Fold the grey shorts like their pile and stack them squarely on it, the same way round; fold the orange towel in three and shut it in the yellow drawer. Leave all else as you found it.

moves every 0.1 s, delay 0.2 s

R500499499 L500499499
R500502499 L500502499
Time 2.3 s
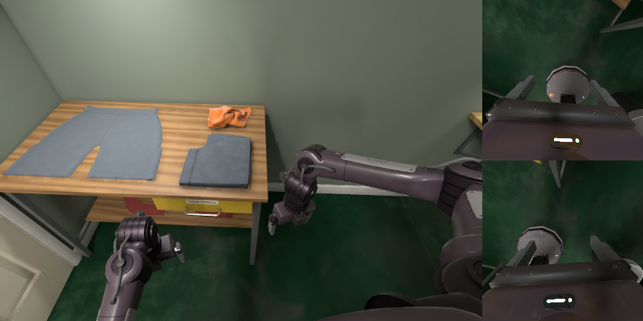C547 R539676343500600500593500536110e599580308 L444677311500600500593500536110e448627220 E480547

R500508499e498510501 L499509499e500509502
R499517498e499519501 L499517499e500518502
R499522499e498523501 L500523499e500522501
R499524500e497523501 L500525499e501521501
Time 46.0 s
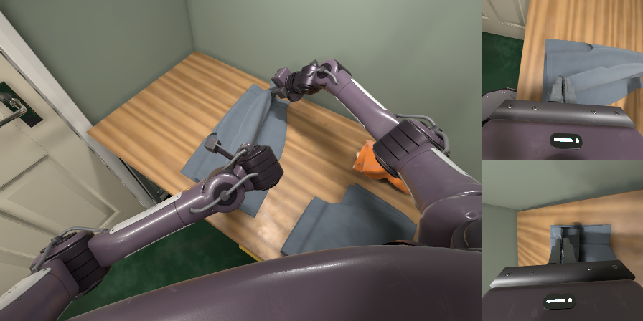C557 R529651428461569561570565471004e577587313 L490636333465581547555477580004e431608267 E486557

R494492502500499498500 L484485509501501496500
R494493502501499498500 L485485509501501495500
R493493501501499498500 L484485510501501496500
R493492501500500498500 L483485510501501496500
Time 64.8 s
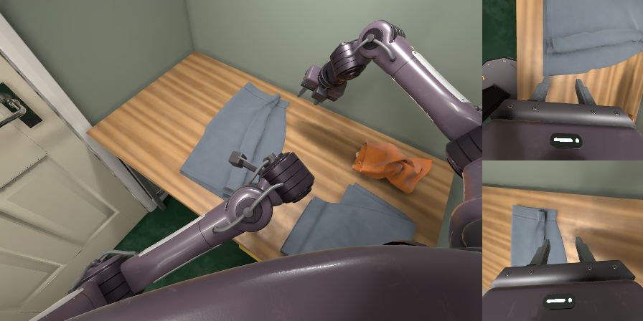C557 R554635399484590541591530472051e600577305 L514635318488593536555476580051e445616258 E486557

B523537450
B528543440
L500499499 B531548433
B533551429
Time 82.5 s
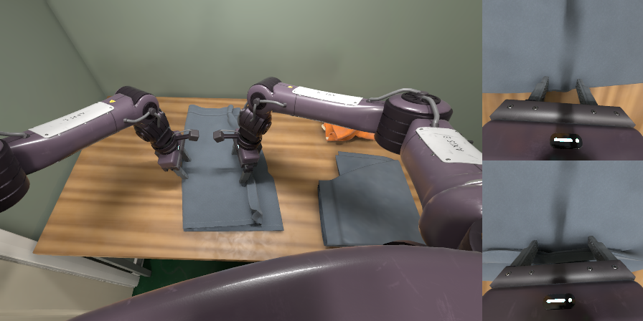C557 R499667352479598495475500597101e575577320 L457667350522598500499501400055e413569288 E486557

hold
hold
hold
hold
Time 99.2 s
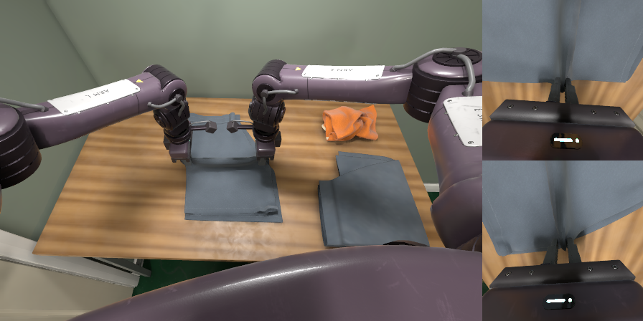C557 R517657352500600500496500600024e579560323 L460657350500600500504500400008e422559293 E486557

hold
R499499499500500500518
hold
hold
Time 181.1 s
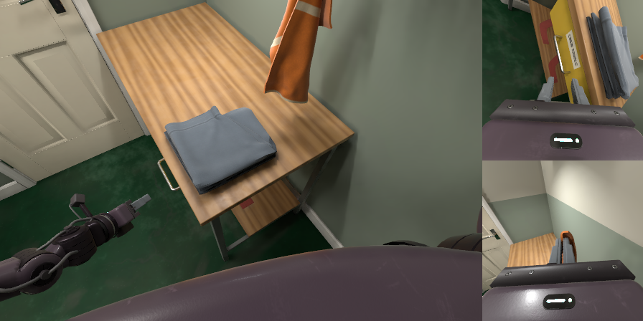C557 R539518407480522595598500520003e608540306 L429666322529560575579440517034e375567231 E486557

L497512513501494489500
L499511513502494489500
L500511513502494488500
L500510513502494488500e510516513
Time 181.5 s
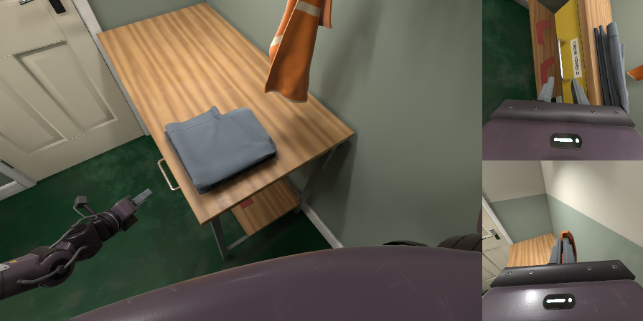C557 R539518407480522595598500520003e608540306 L427672329532553579565427522034e377574236 E486557

L500509511501494489497
L501508511501494489500
L501508510501494489500
L502508510501496493500
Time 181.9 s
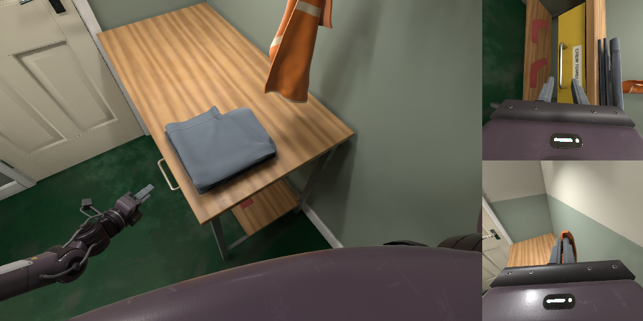C557 R539518407480522595598500520003e608540306 L427676334534546582550417525034e381581240 E486557

L503508510
L504507511
L505508510
L506507510
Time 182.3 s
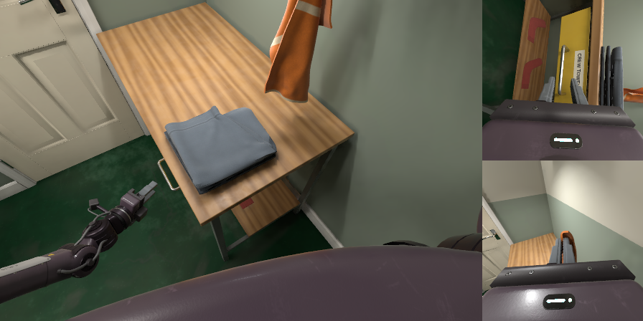C557 R539518407480522595598500520003e608540306 L428680340533541585540412527031e386588243 E486557

L507506510
L508505510
L508505509
L504502505
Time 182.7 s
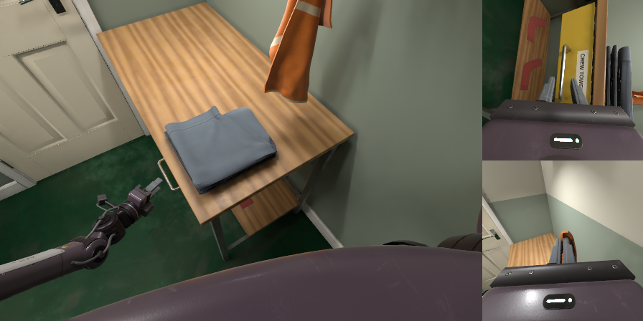C557 R539518407480522595598500520003e608540306 L431683345533541585540412527031e390592247 E486557

hold
hold
hold
L500500499
L501501501
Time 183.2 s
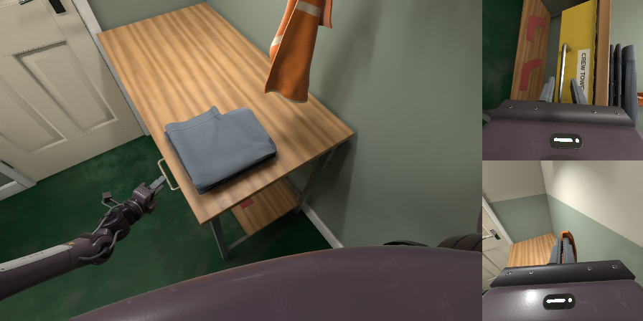C557 R539518407480522595598500520003e608540305 L433684347533541585540412527031e392593249 E486557

L502501503
L502501504
L502501504
L502501504
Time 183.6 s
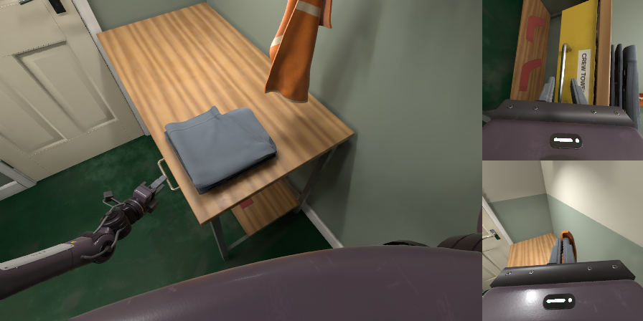C557 R539518407480522595598500520003e608540306 L433685348533541585540412527031e393594249 E486557

L502501503
L502502503
L502502504
L502501504
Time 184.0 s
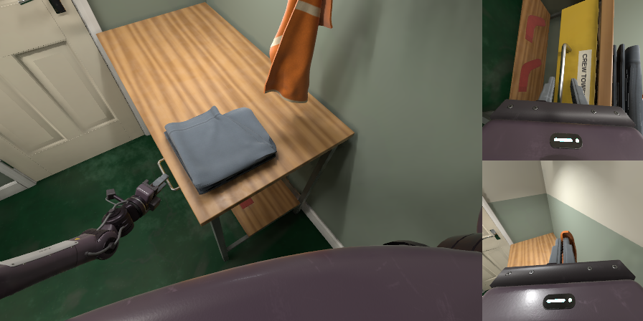C557 R539518407480522595598500520003e608540305 L434686350533541585540412527031e394595250 E486557

L502501504501501501500
L502501504
L502501503500500500500e506501507
L501501504
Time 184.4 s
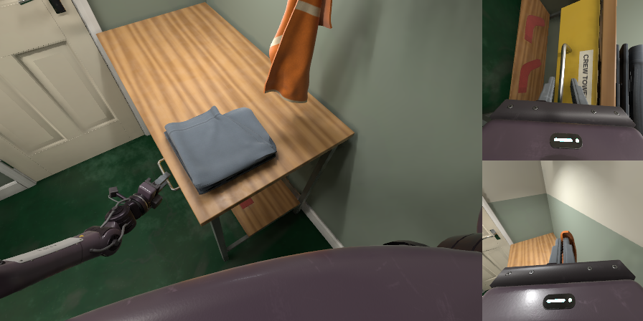C557 R539518407480522595598500520003e608540305 L435687353534541585541412526031e396596252 E486557

R500499498 L502501504
hold
hold
hold
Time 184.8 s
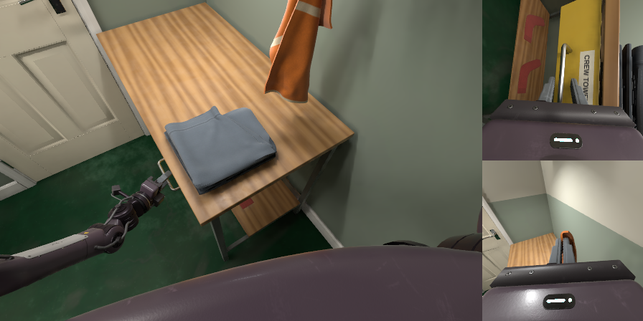C557 R539519407480522595598500520003e608540305 L436688354533541585541412526031e398597254 E486557

hold
L500499500500500500469
hold
L500499499
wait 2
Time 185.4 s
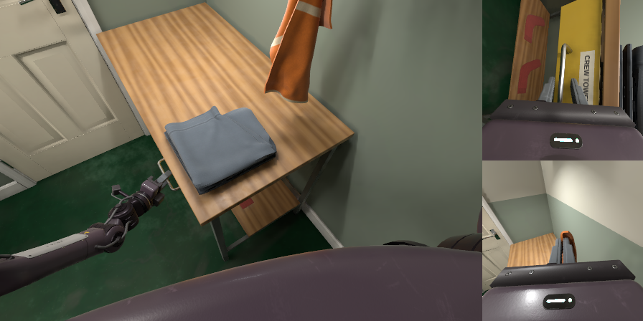C557 R539519407480522595598500520003e608540305 L436688355533541585541413526031e398597254 E486557

hold
hold
hold
hold
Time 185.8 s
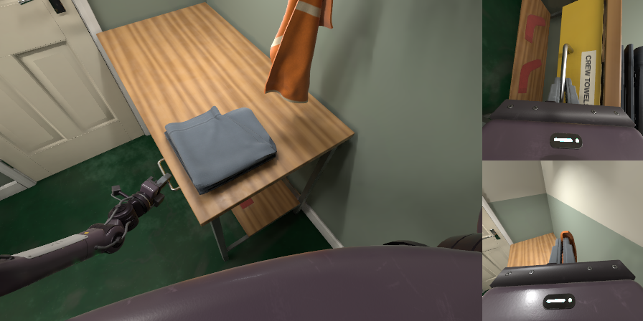C557 R539519407480522595598500520003e609540305 L436689354533541585541413527010e398597254 E486557

hold
hold
L499497499
L497497498
L495497497
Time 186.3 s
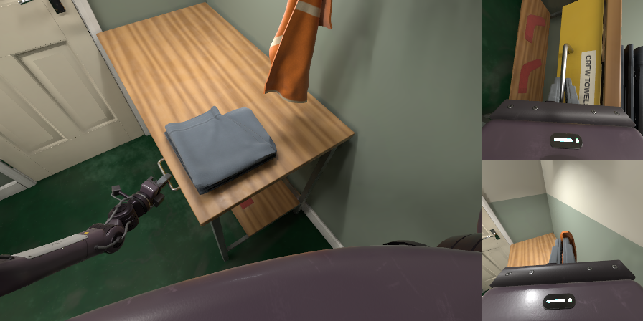C557 R539518407480522595598500520003e609540305 L436689354533542585541413527010e399597254 E486557

L494497495
L492497495
L491497494
L489497493
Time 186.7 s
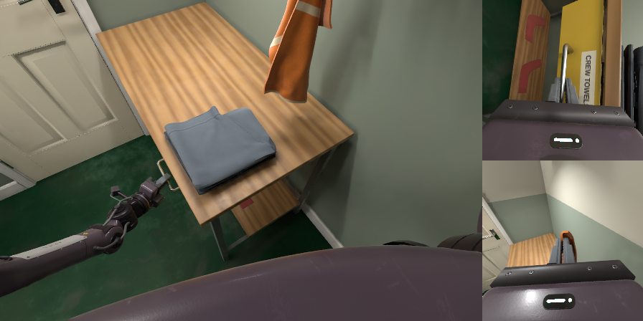C557 R539519407480522595598500520003e608540305 L435688354533542585541413527010e398597253 E486557

L489497493
L490497493
L490497494
L491497494
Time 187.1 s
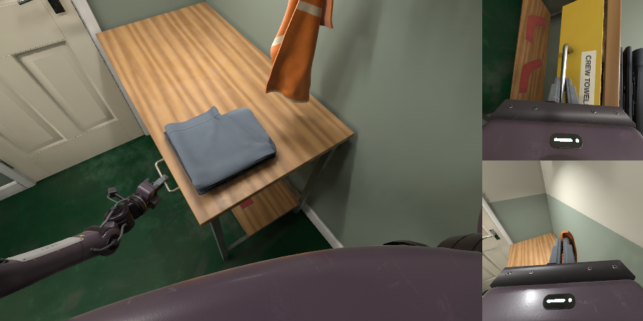C557 R539519407480522595598500520003e608540305 L433688352534541585540413527010e397597252 E486557

L492497495
L493497495
L493497495
L493497495
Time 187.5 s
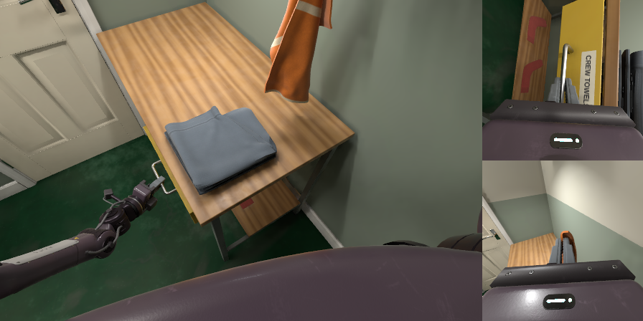C557 R539518407480522595598500520003e609540305 L431689351534541584540413527010e396596251 E486557

L493497495
L493497495
L493497495
L493497496
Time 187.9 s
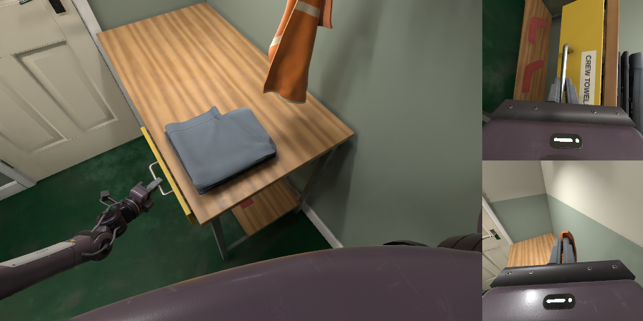C557 R539519407480522595598500520003e609540305 L428689349534541584540413527010e395596250 E486557

L493497496
L493497496
L493497495
L493497495
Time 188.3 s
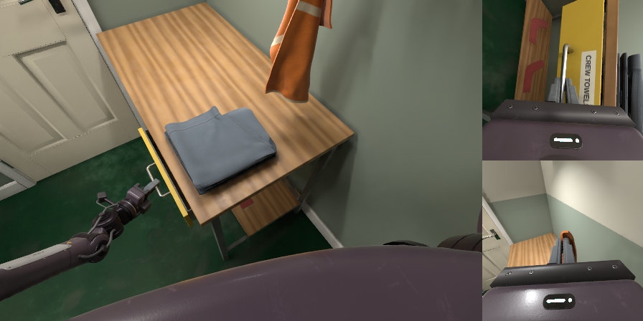C557 R539519407480522595598500520003e609540305 L426689348534541584540413527010e394596249 E486557

L493497495
L493497496e499499502
L493497496e499499501
L493497496
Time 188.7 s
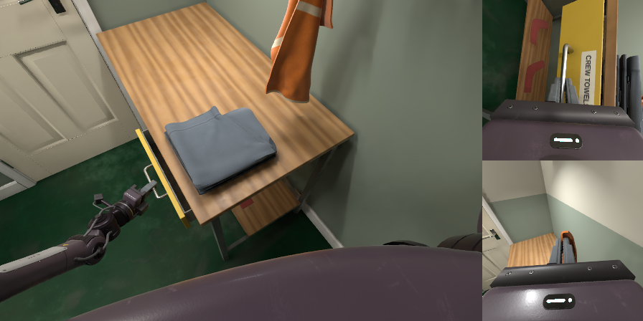C557 R539519407480522595598500520003e609540305 L424689346534541584540413527010e393595248 E486557

L493497496
L493497496
L493497496
L493497495
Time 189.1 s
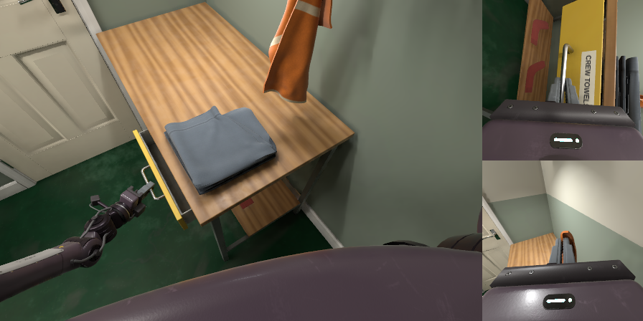C557 R539518407480522595598500520003e609540305 L422688345534541584540413527010e392594247 E486557

L492497495
L493497496
L493497496
L493497496
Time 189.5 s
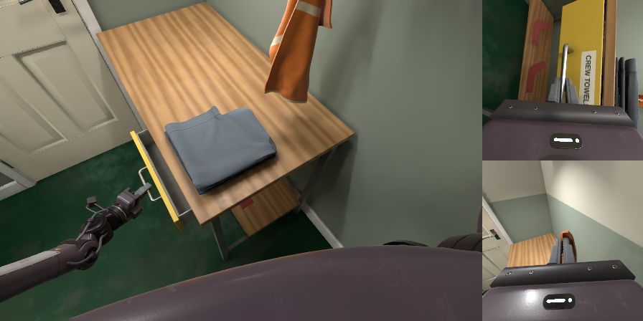C557 R539518407480522595598500520003e609540305 L420688344534541584540413527010e391594246 E486557

L492497496
L493497496
L492497496
L492497496
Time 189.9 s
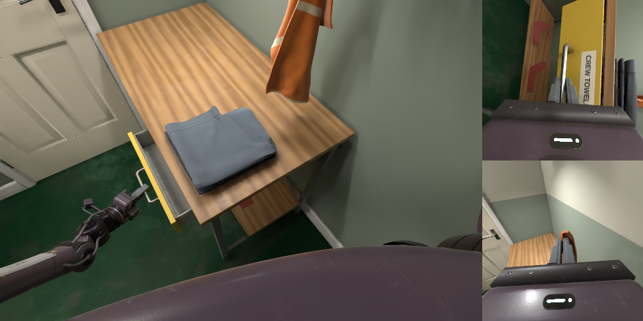C557 R539518407480522595598500520003e609540305 L418688343534541584540413527010e391594245 E486557

L492497495
L492497496
L493497496
L493497496
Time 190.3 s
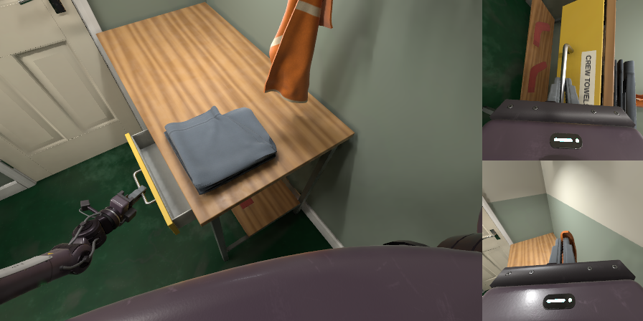C557 R539518407480522595598500520003e609540305 L416688341534541584540413527010e390593244 E486557

L493497496
L493498496
L492498496e500500502
L492498495e500499502
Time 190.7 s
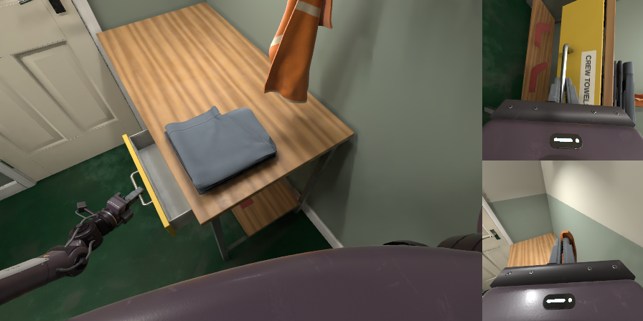C557 R539518407480522595598500520003e609540305 L414688340534541584540413527010e390593243 E486557

L492498496
L492498496
L492498495
L492498496
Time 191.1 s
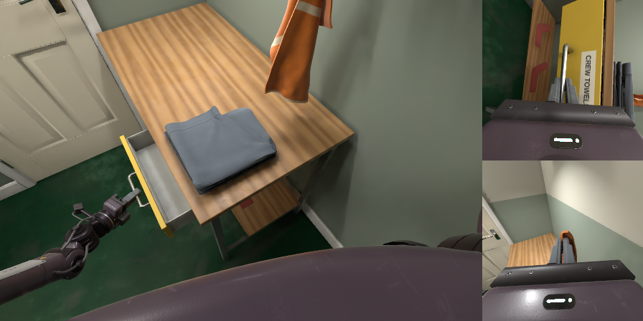C557 R539518407480522595598500520003e609540305 L412688339534541585540412527010e389593243 E486557

L492498496
L492498496
L492498496
L493498496
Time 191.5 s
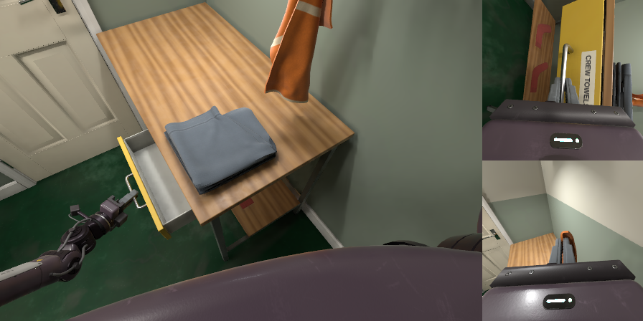C557 R539518407480522595598500520003e609540305 L410688337534541585540412527010e389592242 E486557

L492498496
L492498496
L492498496
L492498496
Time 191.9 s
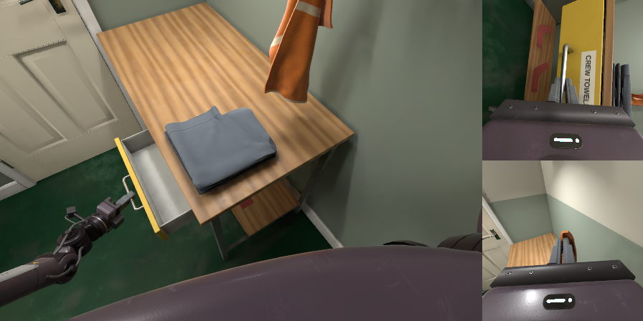C557 R539518407480522595598500520003e609540305 L408688336534541585540412527010e388592241 E486557

L492498496
L492498496
L492498496
L491498495
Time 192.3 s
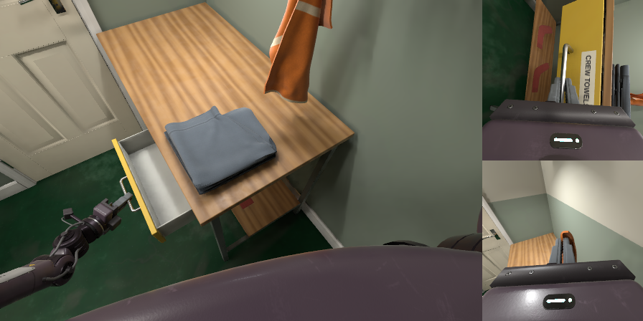C557 R539518407480522595598500520003e609540305 L406688335534541585540412527010e388592241 E486557

L491498495
L492498496
L493498496
L492498496
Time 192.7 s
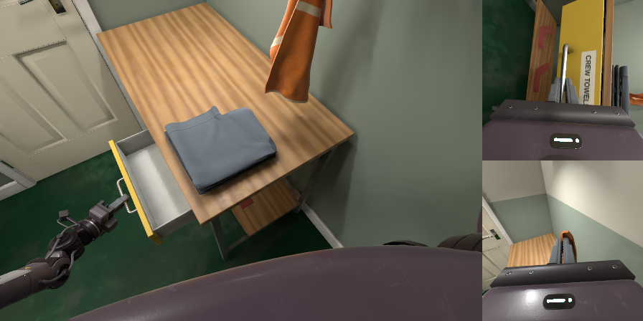C557 R539518407480522595598500520003e609540305 L404688333534541585540412527010e387592240 E486557

L492498496
L492498496
L492498496
L492498496
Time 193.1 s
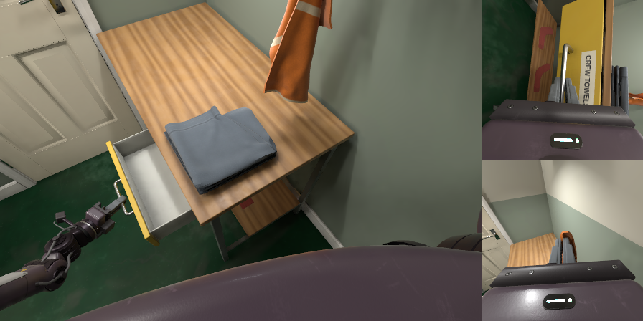C557 R539518407480522595598500520003e609540305 L401688332534541585540412527010e387592239 E486557

L492498496
L492498496
L492498496
L492498496
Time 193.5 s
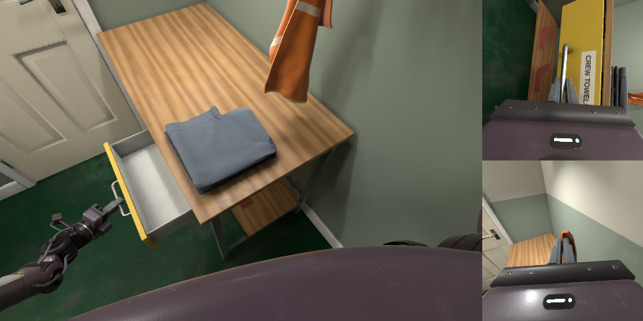C557 R539518407480522595598500520003e609540305 L399688331534541585540412527010e387592238 E486557

L492498496
L492498496
L492498496
L492498496
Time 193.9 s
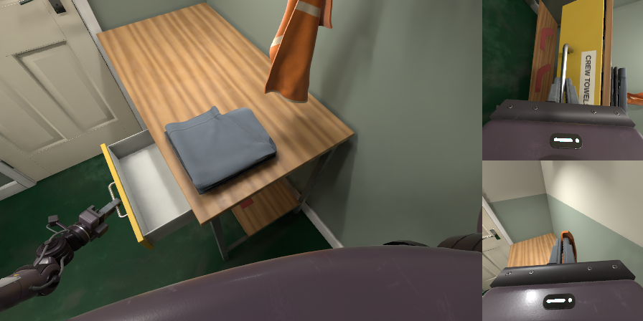C557 R539518407480522595598500520003e609540305 L397688329534541585540412526010e387592237 E486557

L492498496
L492498496
L492498496
L492498496
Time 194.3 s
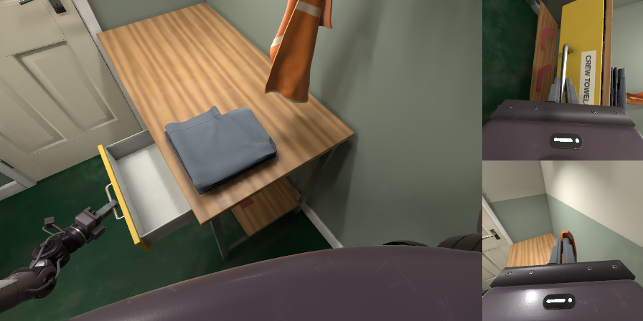C557 R539518407480522595598500520003e609540305 L395688328534541585540412526010e387592236 E486557

L492498496
L492498496
L491498496
L491498496
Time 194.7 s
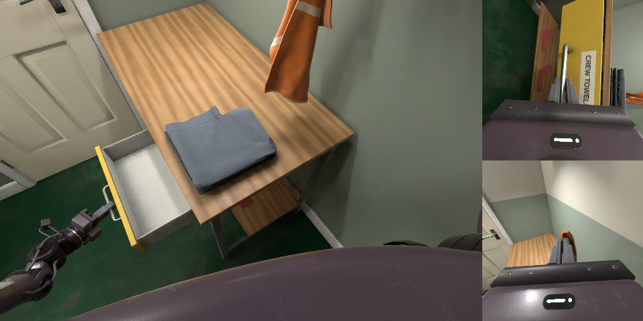C557 R539518407480522595598500520003e609540305 L393688327534541584540412526010e387592236 E486557

L492498496
L492498496
L492498496
L491498496
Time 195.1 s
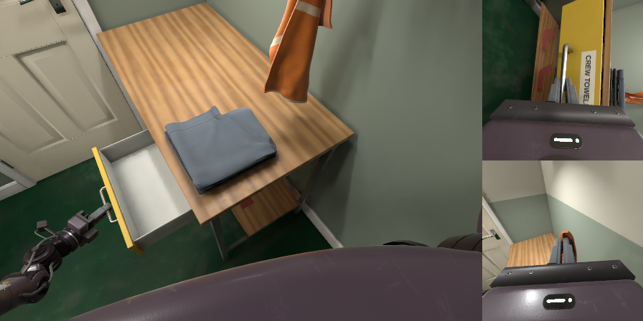C557 R539518407480522595598500520003e609540306 L391688325534541584540412526010e386592235 E486557

L492498496
L491498496
L492498496
L492498496
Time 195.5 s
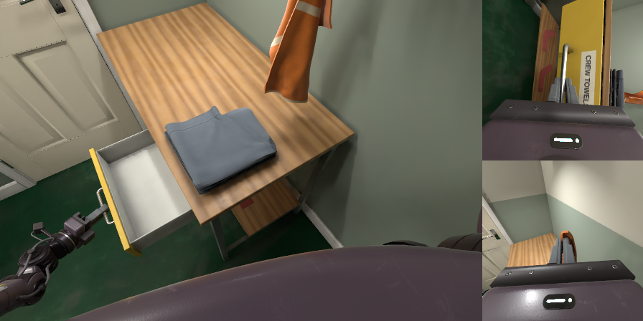C557 R539518407480522595598500520003e609540306 L389688324534541584540412526010e386592234 E486557

L492498497
L491498496
L491498496
L492498496e501503495
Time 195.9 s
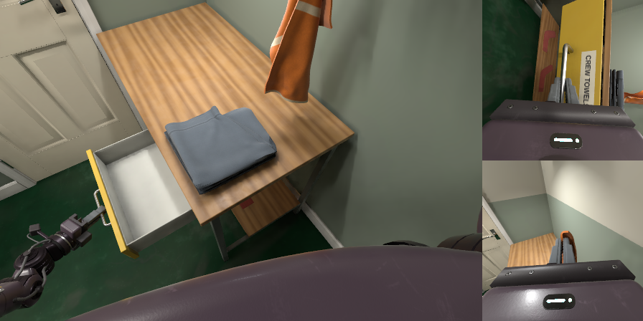C557 R539518407480522595598500520003e609540306 L387688323534541584540412526010e387592234 E486557

L492498497
L492498496
L492498496
L492498497
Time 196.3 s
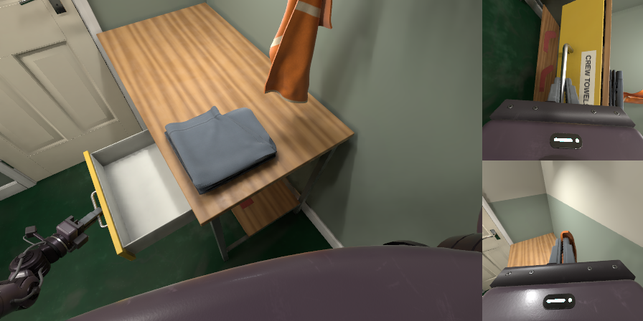C557 R539519407480522595598500520003e609540306 L385689321534541584540412526010e387593232 E486557

L492498497
L492498496
L492498497
L492498497
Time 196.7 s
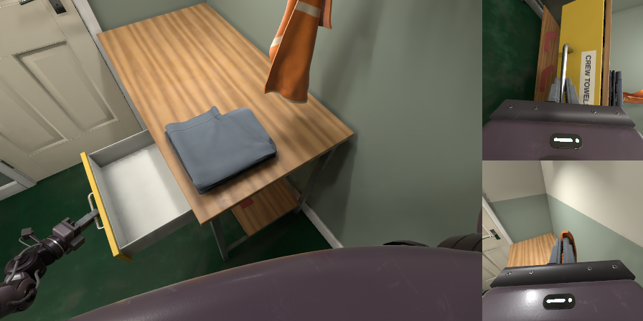C557 R539519407480522595598500520003e609540306 L383689320534541584540412526010e387593231 E486557

L491498496
L491498496
L492498497
L492499497
